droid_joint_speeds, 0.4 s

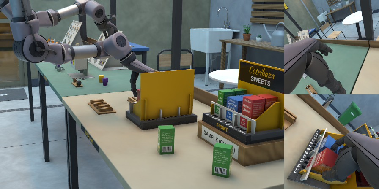R joints 3 1 87 -23 -59 31, 491 -337 114, -3 -10 -99, 89 -45 2, 34, tips 15 13 125, 23 79 125, 5 45 63, -12 43 56, -28 40 51. L joints 32 -13 74 147 64 -139, 687 99 252, 23 -4 -97, -83 -54 -17, 96, tips 15 12 123, 26 -105 124, 5 -106 125, -16 -106 122, -40 -102 103. Torso joints 652. Base. Camera -436 -1341 460, 65 72 -25, 74 -67 1

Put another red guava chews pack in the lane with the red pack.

[0.02, -0.01, 0.31, 0.05, -0.30, -0.16, 0.67, 0.000, 0.003, 0.000, 0.000, 0.000, 0.000, 0.000, -0.003, 0.015, 0.000, -0.004, 0.015, 0.001, -0.004, 0.015, 0.00, 0.00, 0.00, 0.00, 0.00, 0.00, 0.00, 0.000, 0.000, 0.000, 0.000, 0.000, 0.000, 0.000, 0.000, 0.000, 0.000, 0.000, 0.000, 0.000, 0.000, 0.000, 0.000, 0.000, 0.000, 0.000]
